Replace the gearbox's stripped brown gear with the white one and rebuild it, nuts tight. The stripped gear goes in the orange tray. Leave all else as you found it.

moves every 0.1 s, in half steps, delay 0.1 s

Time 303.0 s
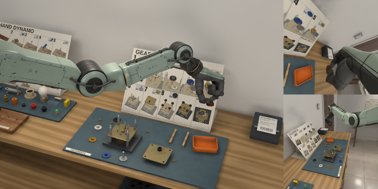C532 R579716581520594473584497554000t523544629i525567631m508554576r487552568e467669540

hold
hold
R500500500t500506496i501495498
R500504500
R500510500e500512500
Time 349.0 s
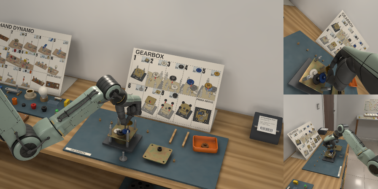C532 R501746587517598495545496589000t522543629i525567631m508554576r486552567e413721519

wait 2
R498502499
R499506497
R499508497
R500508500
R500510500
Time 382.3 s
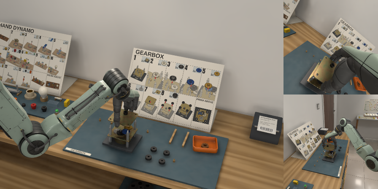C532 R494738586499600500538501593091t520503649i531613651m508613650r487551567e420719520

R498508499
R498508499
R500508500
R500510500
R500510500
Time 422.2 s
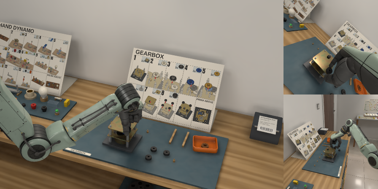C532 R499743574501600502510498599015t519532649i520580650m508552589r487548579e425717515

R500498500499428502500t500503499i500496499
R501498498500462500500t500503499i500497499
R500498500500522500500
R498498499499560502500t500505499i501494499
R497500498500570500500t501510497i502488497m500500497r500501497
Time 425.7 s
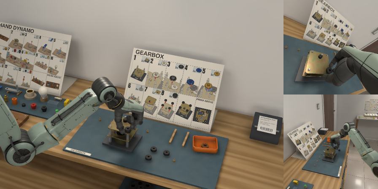C532 R499743574501600501571499570016t520532648i521582650m508553586r487549578e411723514

R500500500502428501500i499500500r500500501
R502498501502428501500
R502498501502430501500t500503500i500497500m500500501
R503498499502430501500t500504500i500496500
R502498501500428500500t500504500i501495500
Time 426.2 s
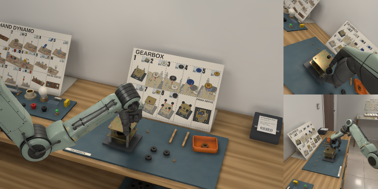C532 R499743574501600502510498599016t520532648i520581650m508552589r487549579e426717515

R502498501499428502500t500503500i501496500
R500500500499462502500t500499500i500499500
R500500500500522500500t500505499i500494498m500500498r500500498
R498498499500560500500t501511497i501488496m500500496r500500496
R498498496500572500500t501514496i502487496
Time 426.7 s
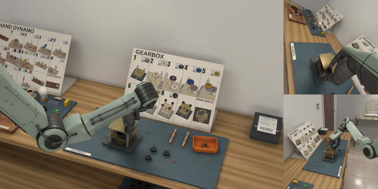C532 R500743574500600502474498597011t520535648i521577650m508553589r487549579e435712518

R498498496500572500500t502514496i502486496m500500496r500500497
R498498499500572500500t503512497m500500496r500500497
R498498499501572498500m500500496r500500497
R498498499501572498500m500500496r500501497
R497498501500572500500m500500496r500501497
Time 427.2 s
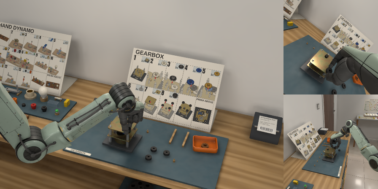C532 R500743574500600502541498591008t519537648i521576650m508553582r487549573e418720514

R497498501500572500500
R498498499499572497500m500500497r500501497
R497498501499572497500
R497498501498574499500m500501498r500501498
R497498501500572500500
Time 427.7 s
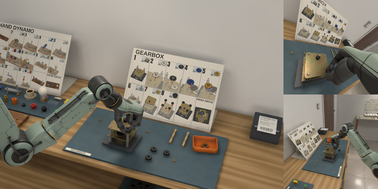C532 R499743574501600501589498545008t519537648i521576650m508553577r487550569e407723515

R499498502500572500500
R499498502498572499500
R499498502498572499500
R499498502497572501500
R499498502497572501500t501506498i501493498
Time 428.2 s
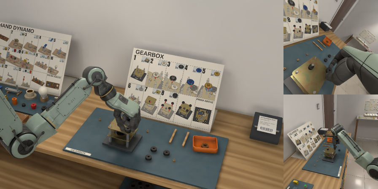C532 R499743574502600501597498477009t519537648i521576650m508554576r487551568e409721524

R499498502500572500500t499500500i500500501
R499496502500554500500t500499500i500501500
R499496502497524501500
Rt501499500i500500499
Ri500501500
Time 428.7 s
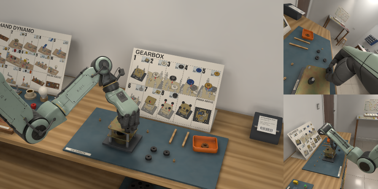C532 R499743574502600499573498431011t519535648i521578650m508554576r487551568e416716535

R500500500500500500500t500498500
hold
R500500500t500499500
R500500500500484500500t500499500m500499505r500499504
R498500499501454503500t500498501i499501500m500498508r500498507
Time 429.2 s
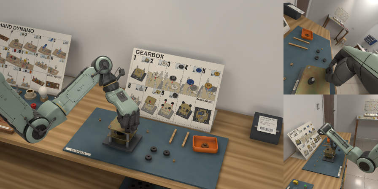C532 R499742574502600499574498432014t519534648i521579650m508554576r487551568e417716535

R498500496501434503500m500499507
R499500497501430498500m500500505r500499504
R501500498501428498500r500500504
R500500500501428498500m500500503r500500504
R500500500503428499500m500500503
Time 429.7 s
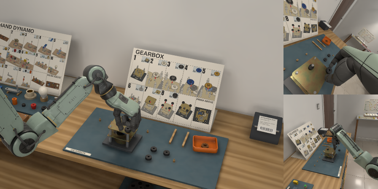C532 R499743574501600499599499488016t519532649i520581650m508552586r487549577e409721524

R499500497503428499500r500500502
R499500497503428499500m499501502
R501500498500428500500
R501500498500430500500
R503500499502430501500m500500501
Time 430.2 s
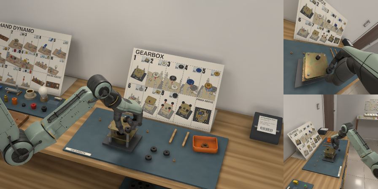C532 R499743574501600500584499554016t519531649i520581650m508553589r487549580e408723515

R502500501502428501500
R500500500502428501500
R501500498502430501500
R503500499502430501500
R502500501501428503500t501505500i501496500
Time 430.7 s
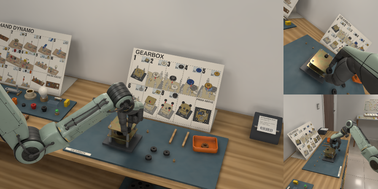C532 R499743574501600502530498595016t519531649i520581650m508552589r487549580e419720514

R502500501501428503500t501506500i501495500
R500498500500428500500t500502500i500498500
R500498500500430500500t500506498i500494498m500500499r500500499
Rt501511497i502489497m500500496r500500496
R500500500499520502500t501516496i502485496
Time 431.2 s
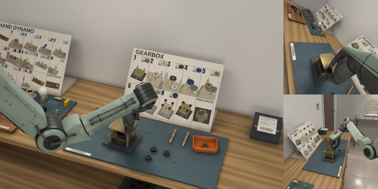C532 R500743574500600502466498594010t520536649i521577650m508552589r487549579e436711518

R498498499499560502500t501515496m500500496r500500496
R497498498500572500500m500500496r500500497
R498500499500572500500i502486496m500500496r500500497
R500500500500572500500m500500496r500501497
R500498500498572499500
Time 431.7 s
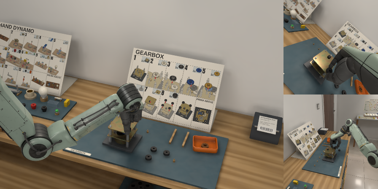C532 R499743574499600502521498598008t518537648i521576650m508553582r487549573e425717515

R498498499498572499500t503515496m500500496r500501497
R498500499501572498500
R498500499501570498500m500501497r500501497
R498498499498570499500
R498498499498572499500
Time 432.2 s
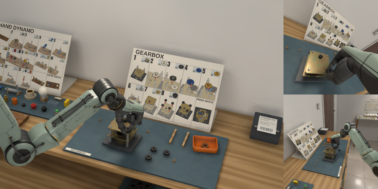C532 R499743574501600502579498562008t518537648i521577650m508553577r487551569e410723514

R497500501498572499500
R497498501498570499500
R500498500499570502500
R500500500499572502500
R499498502497572501500
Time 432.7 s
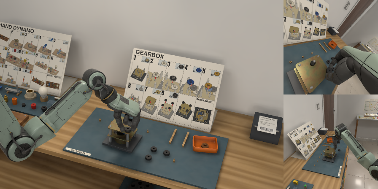C532 R499743574501600501600499497009t519537649i521576650m508554576r487551568e407723519

R499498502498570499500
R500498500500570500500t502507498i501493498
R500498500499572502500t501500500i500499500
Rt500499500i500501500
R499498502499480502500
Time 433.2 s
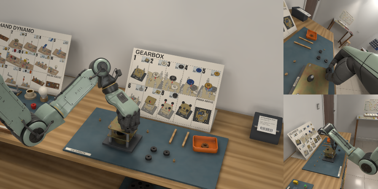C532 R499743574501600500577499437010t519536649i521577650m508554576r487551568e415717532

R498500499500438500500t500499500i500501500
R498498496501428498500
R498498496501428498500t500496500i500503500
R500502500500428500500t500497500
R502502501500428500500
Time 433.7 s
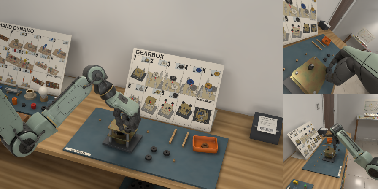C532 R499743574501600499599499488015t519533649i521581650m508554576r487551568e409721523

R501500498503428499500t500499500m500499505r500499504
R499500497503428499500i500499500m500498508r500498507
R501498498503428499500t501499500m500499509r500498508
R501498498503428499500m500498505r500499506
R503500499502428501500m500500503r500500504
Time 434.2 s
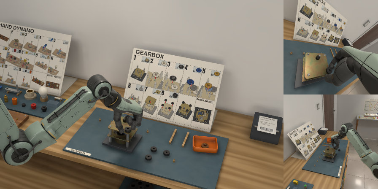C532 R499743574501600501584499554016t519531649i521581650m508552585r487549576e408723515

R503500499502428501500m500500503r500500503
R503500499502428501500
R500500500502428501500m500501502
R500498500502428501500
R502498501502428501500t500504500i500496500m500501501
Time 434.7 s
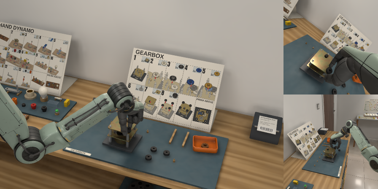C532 R499743574501600502530498595016t520531649i521581650m508552589r487548580e419720514

R502500501502428501500t500505500i500494500
R502500501499430502500t500505500
R501498498499430502500t500502499i500497499
Rt500507498i501491497m500500497r500500498
R500498500500520500500t501512496i503486495m500499496r500500496
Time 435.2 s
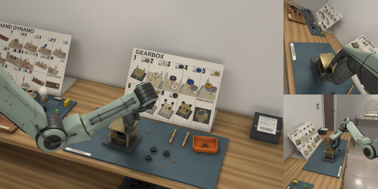C532 R500743574499600502466498594010t520536648i520578650m508552589r487548579e436711519

R498498499500560500500t501513496i503485495m500500496
R498498496500572500500t501513496m500500496r500500496
R498498499500572500500m500500496r500500497
R498498499500572500500i501485496m500500496r500500497
R498498499501572498500t503512497m500500496r500501497
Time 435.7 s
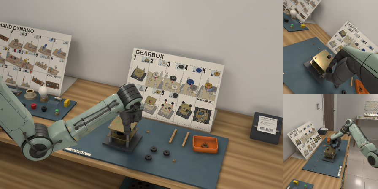C532 R500743574499600502521498598008t519537648i522576650m508552583r487549573e425717515

R498498499501572498500
R498498499498572499500m500500496r500501497
R497498501498572499500
R497498501498572499500m500501497r500501497
R497498501500572500500
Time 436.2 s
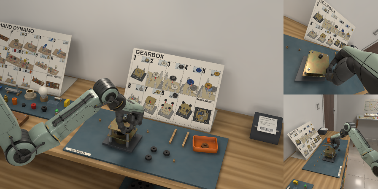C532 R499743574500600501579499562008t520537648i521576650m508553577r487550569e410723514

R497498501501572498500
R497498501498572499500
R497498501498572499500
R499498502498572499500
R499498502497572501500
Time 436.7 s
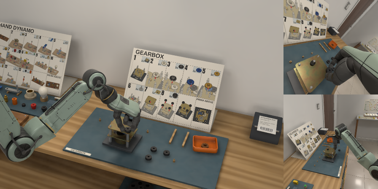C532 R499743574501600501600499498009t520537648i521576650m508553576r487551568e407723519

R499498502497572501500
R499498502497572501500t500507498i501493498r500501500
R499498502498572499500t499500500i500501500r500500501
R499498502500556500500t500499500r500499500
R499498502499524502500
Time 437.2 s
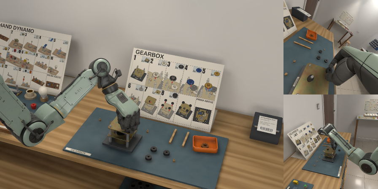C532 R499743574502600500576498435011t519536648i521578650m508553576r487551568e415717532

Rt501499500i500500499r500500499
hold
R500498500500500500500t500497500i499502500
Rt500498500
Rt500499500
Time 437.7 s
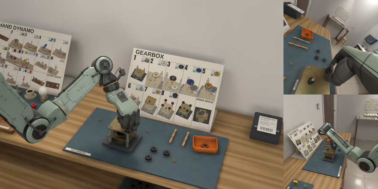C532 R499743574501600499572499431014t520533648i520580650m508553576r487551567e417715535

R500500500500484500500t500499500i500501500m500499506r500499505
R498500499500454500500m500499507r500499508
R497500498500434500500m500500507r500500508
R498500499500430500500m500500503r500499507
R499500497501428498500m500500503
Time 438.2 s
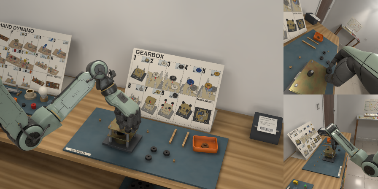C532 R499743574501600499592499462015t520532648i520581650m508552583r487550576e412719529

R501500498501428498500r500499503
R501500498501428498500m499500503
R500500500502428501500m499500503
R498500499502428501500
R501500498503430499500m500500503
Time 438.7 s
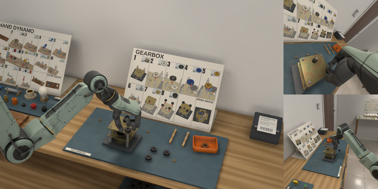C532 R499743574501600500596499530015t520532648i520581650m508552587r487548580e407723518

R501502498503430499500
R501500498502428501500
R501500498502428501500
R502500501502428501500
R502500501501428503500
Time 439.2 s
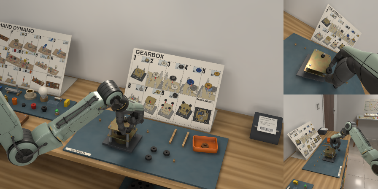C532 R499743574501600501555498583015t520532648i520581650m508552589r487548580e413722514

R502500501499428502500
R500500500500430500500t500502500i500497500
R501498498502430501500t500503500i500495500
R500498500501428503500
R502500501499428502500t500503501i501496500
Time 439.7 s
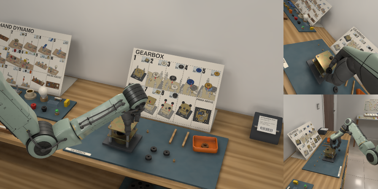C532 R500743574501600502490498599012t520534648i520579650m508552589r487548580e429715516

R502500501499462502500i500500499
R500500500499522502500t500503499i501494498m500501499r500500499
R497500498500560500500t500509497i501489497m500500497r500500497
R495498497500570500500t501513495i502485496m500500496r500500496
R497498498500572500500m500500496r500500496
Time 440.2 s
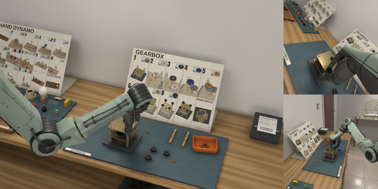C532 R500743574500600502494498600009t518537648i521576650m508552587r487548577e432714517

R500498500500572500500t504512497i503485496m500500496r500500497
R498498499500572500500i502485496m500500496r500500497
R497498498499572497500m500500496r500500497
R496498500499572497500m500500496r500501497
R497498501500572500500m500500496r500501497
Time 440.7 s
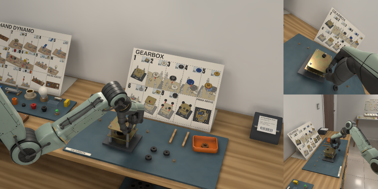C532 R500743574501600501559499581008t519537648i521576650m508553581r487549572e415721514

R497498501500572500500
R497498501498572499500m500501497r500501497
R497498501498572499500
R497498501498572499500
R497498501498574499500r500502499
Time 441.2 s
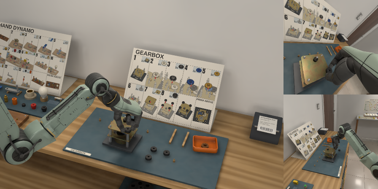C532 R499743574501600501597499525009t520537648i521576650m508554576r487550568e407723516

R497498501498572499500
R498498503498572499500
R498498503498572499500
R498498503497572501500t501506498i501493498
R499498502499572502500t501500500i500501500
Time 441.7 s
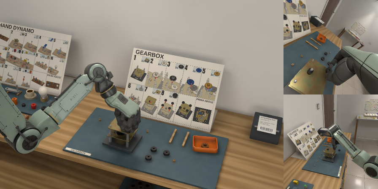C532 R499743574502600500593498464009t520537648i521576650m508554576r487552567e411720526

R499498502t500499500
R499498502498482499500
R498498499498440499500t501499500i500501500
R498498496500428500500
R498498499500428500500t500497500i500502500
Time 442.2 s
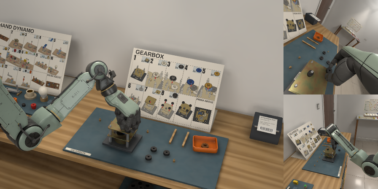C532 R499743574501600499592498462012t520535648i520579650m508554576r487552567e412719529

R502500501500428500500t500498500
R502502501502428501500
R501500498503430499500m500499503r500498503
R499500497503430499500t500499500m500500507r500497507
R499500497502428501500m500500507r500497508
